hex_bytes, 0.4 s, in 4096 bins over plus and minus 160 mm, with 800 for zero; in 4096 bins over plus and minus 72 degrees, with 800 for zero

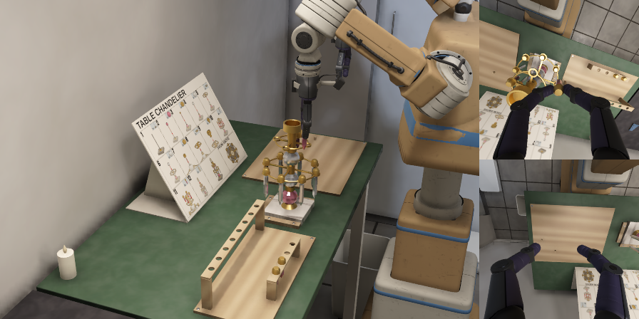R 309 671 1862, 0 100 0, -36 0 -93, 60, tips 0 -39 146, 0 38 147. L 160 663 1456, 1 100 0, -2 0 -100, 12, tips 0 14 146, 0 -15 146. Base. Camera 934, 0 45 89, 100 0 0

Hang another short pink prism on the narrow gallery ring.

7FE7F580380080080084880080080080080080088455C7FA8007F49F4FFC80088B84C800741873800800800
